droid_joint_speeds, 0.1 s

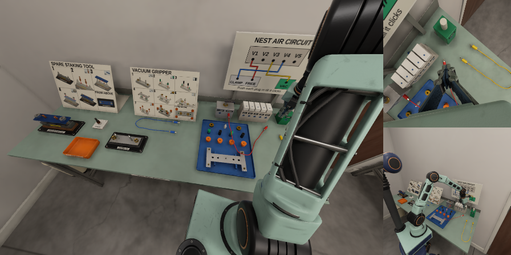R joints -9 29 -31 99 19 41 -4, 578 -157 162, 25 -11 -96, -43 -90 -1, 0. Torso joints 381. Base. Camera -9 158 650, 58 18 -79, 30 -95 0

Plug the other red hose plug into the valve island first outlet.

[-0.02, 0.17, 0.07, 0.07, 0.09, -0.23, 0.09, 0.89, 0.000, 0.000, 0.000, 0.00]
